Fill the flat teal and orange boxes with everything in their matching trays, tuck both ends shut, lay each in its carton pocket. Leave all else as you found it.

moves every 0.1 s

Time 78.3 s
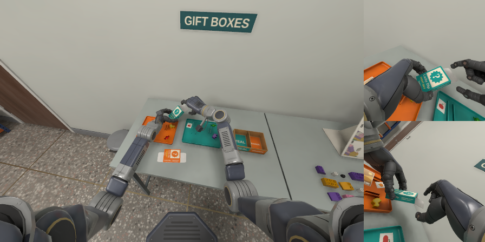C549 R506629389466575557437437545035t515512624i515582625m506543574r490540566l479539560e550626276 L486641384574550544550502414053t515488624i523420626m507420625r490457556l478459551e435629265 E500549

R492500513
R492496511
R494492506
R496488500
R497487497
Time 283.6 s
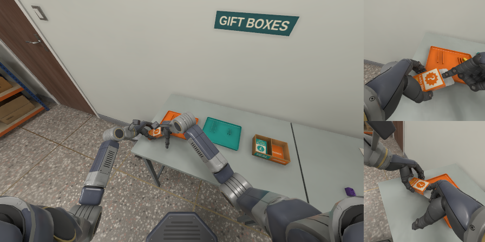C549 R476643347474595483468508594072t515488623i515606624m507543574r490540566l479539560e547624279 L459654362566575504514493401053t515487624i524420625m503417627r490457556l478458551e422628257 E500549

R493499498
R493501498
R493503499
R493503499
R494503499
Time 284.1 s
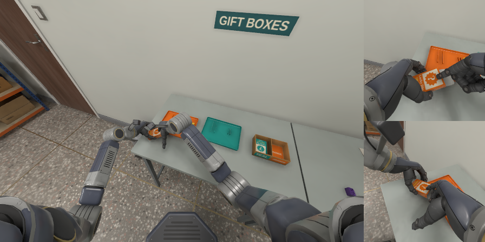C549 R472644347475595483468508594072t515488623i515606624m507543574r490540566l479539560e546623280 L459654362566575504514493401053t515487624i524420625m503417627r490457556l478458551e422628256 E500549

hold
hold
hold
R501500498
hold
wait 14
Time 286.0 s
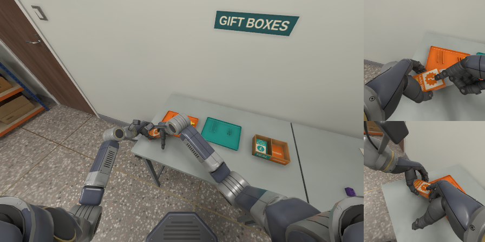C549 R471644347474595483468508594072t515488623i515606624m507543574r490540566l479539560e545623280 L459654362566575504514493401053t515487624i524420625m503417627r490457556l478458551e422628256 E500549

R501488501t500504501i500498500
R504477504501499500500t500516502i500490502
R514476510502499500500t500517502i500488502
R526482515502499500500t500514500i500485501 L500499498
R533490518502499500500t500510500i500488500 L498498492500500505500
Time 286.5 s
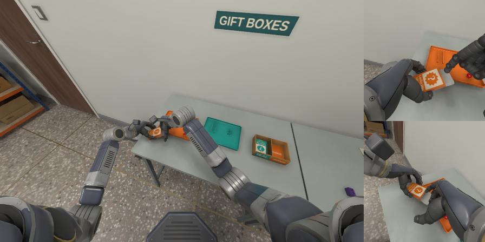C549 R477636351475596485467506594048t515505625i515592626m507543574r490540566l479539560e547621283 L459654362566575504514493401053t515487624i524420625m503417627r490457556l478458551e423628256 E500549

R535496518502498500500t500512500i500490500 L496498486500501510500
R535502517502498500500t500515500i500489500 L495497485500502513500
R535506517502499500500i500488500 L496498487500502514500
R534511517502499500500t500509500i500489500 L499499491499502515500
R533515516502499500500t500501499i500496499 L501500495499502516500
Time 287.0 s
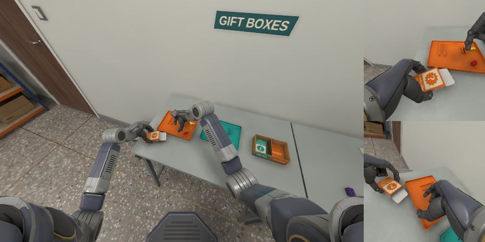C549 R495638362475596488464503593022t515522625i515574626m507543574r490540566l479539560e553622283 L456654355547588502513496401053t515487624i524420625m503417627r490457556l478458551e424629253 E500549

R531519515502499500500t501514497i502485497m500500498r500500498l500500498 L502500498500502517500e492496510
R527523512502499499500t500500499i500498500m499500500r500500501l500500499 L502500499500502517500
R518523508t501512498i501487498m500500499r500500499l500500499 L503501499499502517500
R509519504t500496501i499503501m500500501r500500501l500500501 L503501499499502516500
R504511501t501507499i501492498m500500499r500500499l500501500 L503501499500502516500
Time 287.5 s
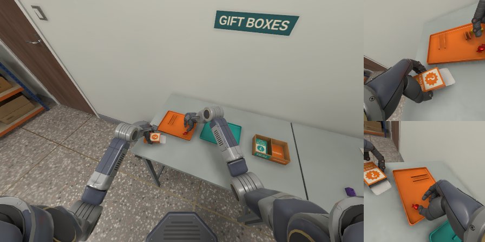C549 R507649368476596489463501593007t516531623i516563624m506543573r490540565l479539559e556623280 L456655355517599500511498401053t515487624i524420625m503417627r490457556l478458551e421627259 E500549

Rt499494501i499506501m500500501r500500501l500500501 L503502499500501516500
Rt499495501 L502503499500501512500
L502504499500501507500
L501503499
L500501499500500501500
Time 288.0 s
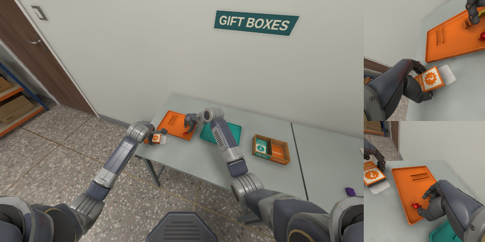C549 R507650368476597490463501593016t515525624i515568625m506543574r490540566l478539560e556624280 L456656355499600500509500400053t515487624i524420625m503417627r490457556l478458551e421626263 E500549

hold
hold
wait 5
L500500499
hold
hold
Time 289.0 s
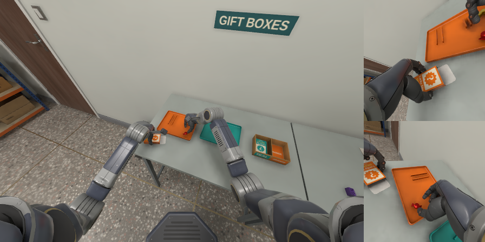C549 R507650368476597490463501593016t515525624i515568625m506543574r490540566l478539560e556624280 L456656355498600500509500400053t515487624i524420625m503417627r490457556l478458551e421626263 E500549

L500500499
hold
Lt501494500i500505500
Lt500498500i500502500m500501500
Lt500501500i500499500m500499500
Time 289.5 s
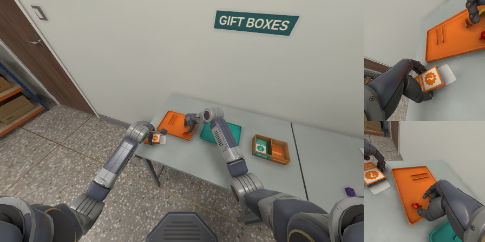C549 R507650368476597490463501593016t515525624i515568625m506543574r490540566l478539560e556624280 L456657355498600500509500400054t515488624i524419625m503417627r490457556l478458551e421626262 E500549

Lt500502500i500498500m500497500
Lt500503500i500496500m500496500
Lt500504500i500496500m500495500
Lt500506500i500493500m501495499r500502504l500501501
Lt500505500m502497499r500501503l501502505
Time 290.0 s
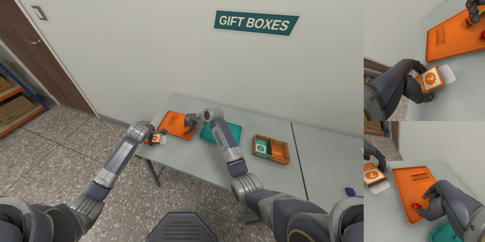C549 R507650368476597490463501593016t515525624i515568625m506543574r490540566l478539560e556624280 L456657355498600500509500400067t515493624i524412625m503410626r490458558l478459552e421626262 E500549

Li499497500m503499499r500502507l500501504
Lr500500504l500501503
Lr500500504l500500502
Lr500500502
Lr500500502l501500502
L500498499
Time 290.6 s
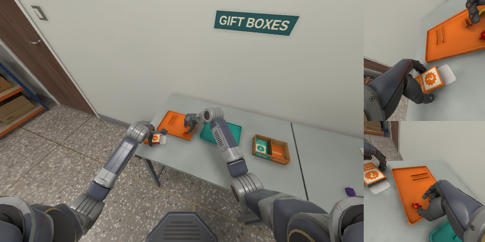C549 R507650368476597490463501593016t515525624i515568625m506543574r490540566l478539560e556624280 L456657355498600500509500400070t515495624i523411625m506410626r490459564l478460557e421626262 E500549

L500498499500500499500r500500502l500500502
L498499499501501495500r500501501
L495500499501503491500r500501501l500500501
L493500499501503488500
L493500499501503488500
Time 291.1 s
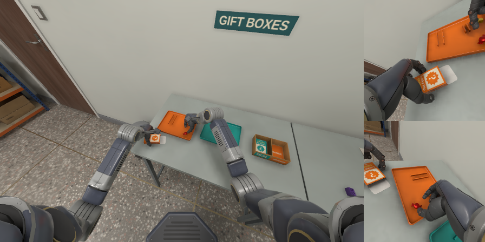C549 R507650368476597490463501593016t515525624i515568625m506543574r490540566l478539560e556624280 L454656355513599501506500400070t515495624i523411625m506410626r490460566l478460559e421627258 E500549

L494500499501503488500
L494500499501503488500e496500492
L493500500502503488500e495499493
L493500500501503489500
L496500499501501493500
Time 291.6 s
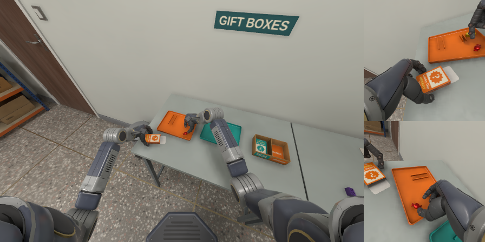C549 R507650368476597490463501593016t515525624i515568625m506543574r490540566l478539560e556624280 L451657355533594502500502400070t515496624i523411625m506410626r490460566l478460559e420628254 E500549

hold
hold
Lm500501499
Lt500495500i500505500m500504499
Lt500487500i500513500m500512500
Lt500487500i500513500m500512500
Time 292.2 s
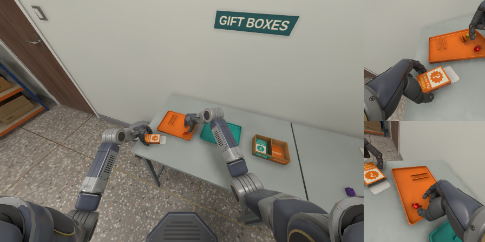C549 R507650368476597489463501593016t515525624i515568625m506543574r490540566l478539560e556624280 L452657355534594502500502400060t515491624i523416625m506415625r490460566l478460559e421628253 E500549

Lt500499500i500501500m500504500
Lt501496500i500501500m500498500r500500499
Lt501491500i500502500m500499500r500500497l501500498
Lt501490500i500504500m500501500
Lt500490499i499507499m500505499r500500497l501499497
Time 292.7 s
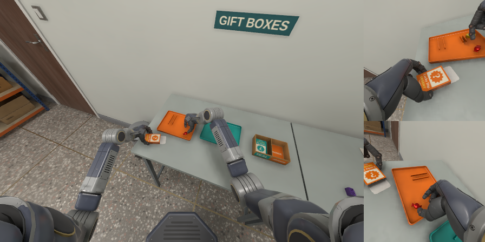C549 R507650368476597490463501593016t515525624i515568625m506543574r490540566l478539560e556624280 L452657355534594502500502400053t515486625i524418625m506418625r490460564l479460558e421628253 E500549

Li499508499m500506499r500500497
Ll500500498
Lt501489499r500500497l500500498
Li500506500m500504500l500500498
hold
Lr500499497l500499498
hold
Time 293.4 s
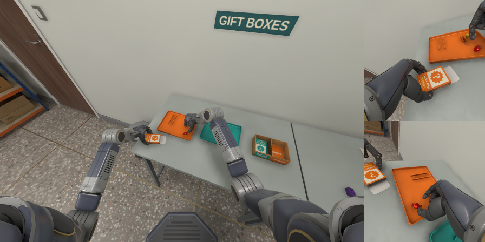C549 R507650368476597490463501593016t515525624i515568625m506543574r490540566l478539560e556624280 L451657355534594502500502400053t515487624i524420625m506419625r490460559l479459553e421628253 E500549

hold
R498506495 Lr500499499l500499498
R495512492
R495515493
R498513496 Lr499499499
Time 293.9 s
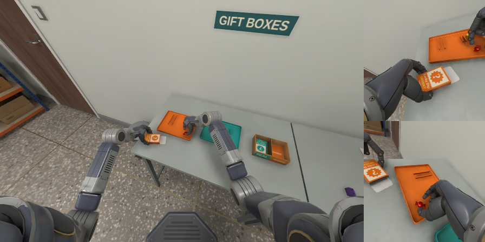C549 R506654366476597490463501593016t515525624i515568625m506543574r490540566l478539560e556625277 L452657355534594502500502400053t515487624i524420625m506419625r490458556l478458551e421628253 E500549

R500508498
hold
hold
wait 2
Rt500508500i500493500
Rt500512500i501490500
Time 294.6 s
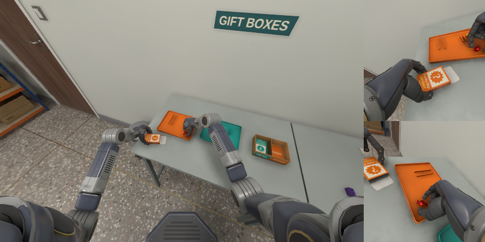C549 R506656365476597489463501593011t515528624i515565625m506543574r490540566l478539560e556625276 L452657355534594502500502400053t515487624i524420625m507419625r490457556l478458550e421628253 E500549

Ri501489500
Rt500502499i500498499m500500499r500500499l500500499
Rt500501499m500500498r500500498l501500498
Ri500500499m500500497
Rt500502500i500499500r500501498
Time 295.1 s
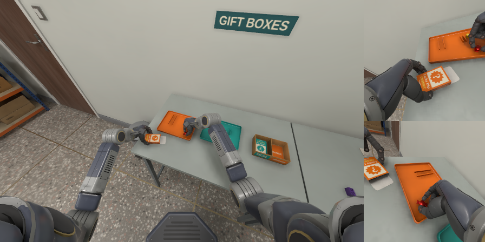C549 R506656366476597489463501593006t515531624i515562625m507544572r490540564l479539558e556625277 L452657355534594502500502400053t515487624i524420625m507419625r490457556l478458550e421628253 E500549

Rl500501499
Ri500498500m500500499
Rr500500499
Rt500502499i500497499
Rt500503499
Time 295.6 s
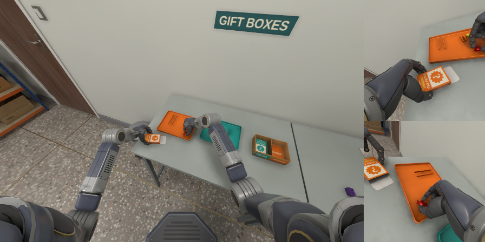C549 R506656365476597489463501593006t515532624i515561625m507544571r490541563l479540557e556625277 L452657355534594502500502400053t515487624i524420625m507419625r490457556l478458550e421628253 E500549

hold
hold
R505483500501500497500 L502484501500500496500
R509464501502501493500 L505469503499500491500
R508448502502503489500 L512462509499500484500
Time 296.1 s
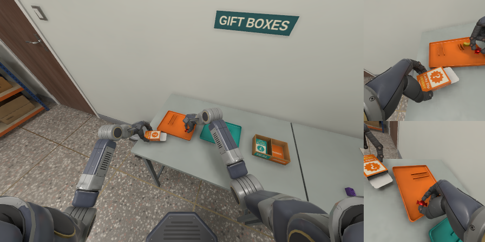C549 R508647366483598491464502593006t515532624i515561625m507544571r490541563l479540557e556624278 L453648356542591501501501400053t515487624i524420625m507419625r490457556l478458550e419627255 E500549

R502442502502504486500 L521465514500500478500
R495438504502504483500e494471540 L527476519500500474500
R489439505502504482500 L529488521500499472500t502489499r500499500
R483442506502505480500 L530498522500499472500
R477449507501506477500 L528505520500499473500
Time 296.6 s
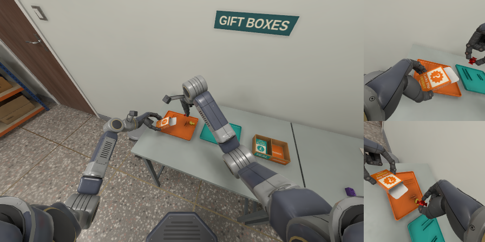C549 R504615369516599495474509596006t515532624i515561625m507544571r490541563l479540557e550608298 L470639368580560501501500400053t516487624i524419625m507419625r490457556l478458550e419625264 E500549

R470472507500506476500 L520508514500499477500
R467497506500505477500 L512509508500499483500
R474517502500503484500 L506506503500499491500
R485525500501502492500
R495519499501501497500
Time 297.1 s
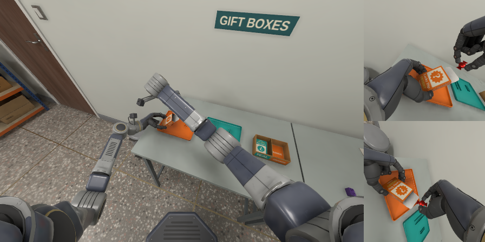C549 R493618371544589493485515598006t515532624i515561625m507544571r490541563l479540557e534594305 L475641371591541502502499400053t516487624i524419625m507419625r490457556l478458550e424626266 E500549

hold
hold
hold
R500503500504504498500
R499507500509508496500
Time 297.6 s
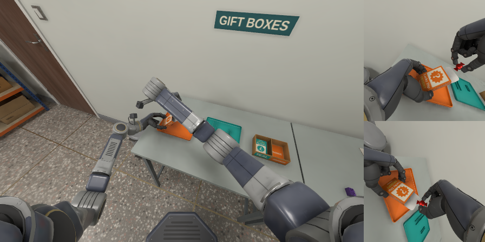C549 R492619372546589495490511599006t515532624i515561625m507544571r490541563l479540557e532594305 L475641371591542502502499400053t516487624i524419625m507419625r490457556l478458550e423626266 E500549

R498509500510509496500
R498510500509508496500
R498510499
R497511499502502499500
R495510499
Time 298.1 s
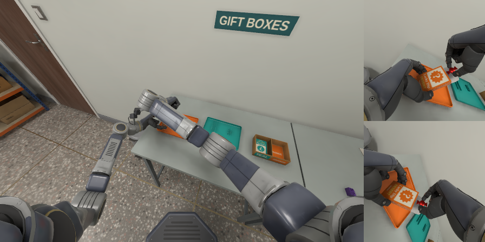C549 R490625372550587499500501600006t515532624i515561625m507544571r490541563l479540557e529596303 L475641371591542502502499400053t516487624i524419625m507419625r490457556l478458550e423626266 E500549

R495508498
R497503498
hold
R501499499
Lt500489499m500504499
Rt500502500i500499500
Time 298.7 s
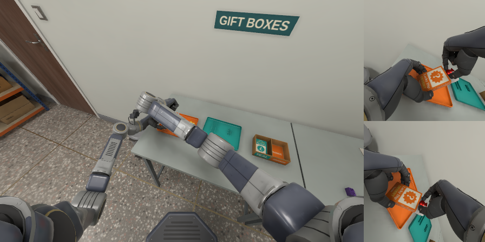C549 R489627372550587500500501600006t515532624i515561625m507544571r490541563l479540557e528596302 L475641371591542502502499400053t516487624i524419625m507419625r490457556l478458550e423626266 E500549

Rt500501500
Rt500499500i500501500
Rt500498500i500502500
Rt500496500i500504500
Rt500495500i500505500
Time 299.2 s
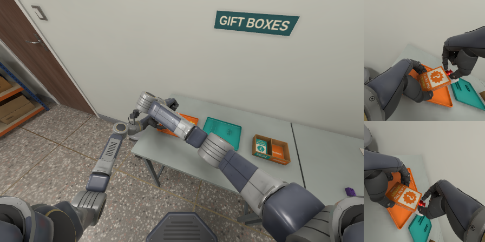C549 R489627372550587500500501600009t515530624i515564625m507544571r490541563l479540557e528596302 L475641371591542502502499400053t515487624i524419625m507419625r490457556l478458550e423626266 E500549

Rt500494500i499506500m500500502r500500501l500500501
Rt500495500r500500502
Ri499503500m500500502l500500502
Ri500502500m500500502r500500502
hold
Rl500499501
hold
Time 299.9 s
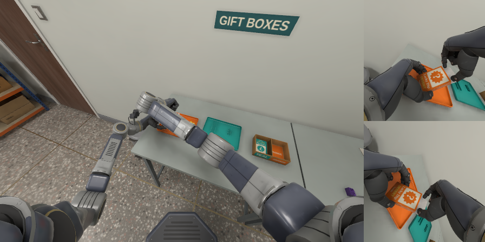C549 R489627372550587500500501600019t515523624i515571625m507544574r490541566l478539560e528596302 L475641371591542502502499400053t515487624i524419625m507419625r490457556l478458550e423626266 E500549

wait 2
R502497499
R503494499
R506489499
R508485499
R509480499
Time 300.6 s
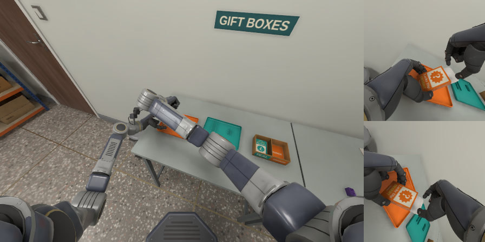C549 R491623372550587500500501600019t515523624i515571625m507544574r490541566l478539560e529596303 L475641371591542502502499400053t515487624i524419625m507419625r490457556l478458550e424626266 E500549

R510479499
R507486499
R503495499
hold
hold
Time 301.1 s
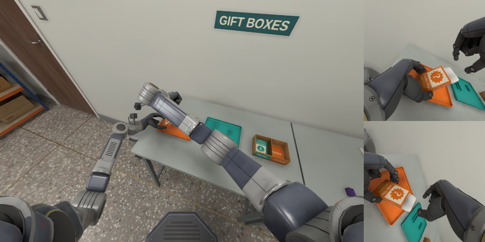C549 R493617372550587499500501600019t515523624i515571625m507544574r490541566l478539560e530594304 L475641371591542502502499400053t515487624i524419625m507419625r490457556l478458550e423626266 E500549

R508504503500498508500t500496500i500504500
R517510507499497517500
R528518512499497522500i500503500e538525494
R534525517499497525500
R537531519499497527500
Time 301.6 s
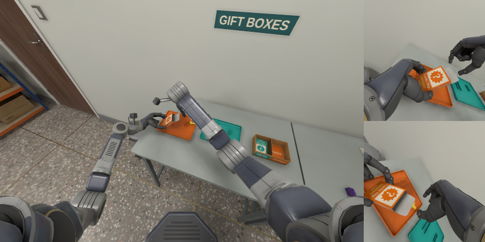C549 R504627379517599499494502600025t514519624i515574625m507544574r490541566l478539560e545604301 L475641371591542502502499400053t515487624i524419625m507419625r490457556l478458550e423626266 E500549

R537535518499496526500
R534539517499496525500
R529541515499497523500
R520537509499498517500
R511530504499499511500
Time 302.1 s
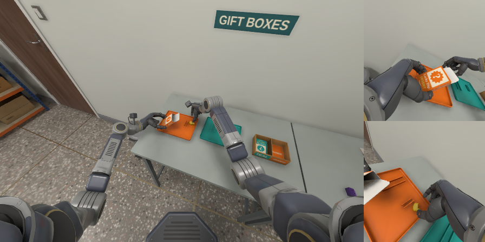C549 R517647387477597497488501599025t514519624i515574625m507544574r490541566l478539560e557615291 L475641371591542502502499400053t515487624i524419625m507419625r490457556l478458550e423626266 E500549

R505517501500499506500
R501505499500500502500
hold
hold
R500499499
hold
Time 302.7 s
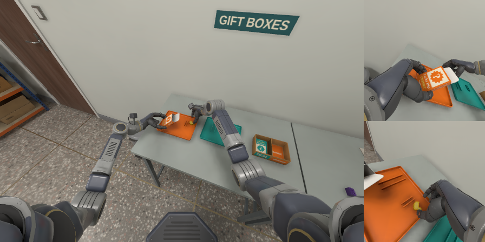C549 R517650387474597496488501599025t514519624i515574625m507544574r490541566l478539560e558616290 L475641371591542502502499400053t515487624i524419625m507419625r490457556l478458550e423626266 E500549

R497502498500503500500
R492508495500509500500
R491512494500511500500
R494513496501507500500
R498511498500503500500
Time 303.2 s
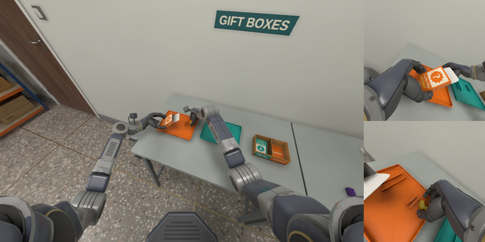C549 R514655385474596500500500600025t514519624i515574625m507544574r490541566l478539560e556619287 L475641371591542502502499400053t515487624i524419625m507419625r490457556l478458550e423626266 E500549

R500505499500501500500 L501500499
hold
R501500499
hold
Rt500510500i500492500
Rt500513500i500488500
Rt500509500i500491500
